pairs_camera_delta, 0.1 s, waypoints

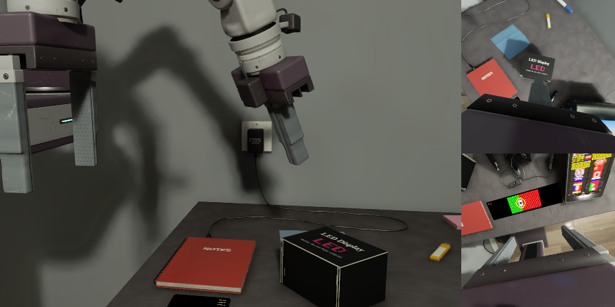R -178 12 443, 1 98 18, -18 17 -97, 110. L 98 1 639, 36 85 38, 53 15 -84, 0. Camera 1096, -1 -98 -18

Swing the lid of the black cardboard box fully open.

R: position x=+0 y=+18 z=+3 | L: position x=+0 y=+18 z=+3 rotation rx=+0.1 ry=+0.0 rz=+0.0
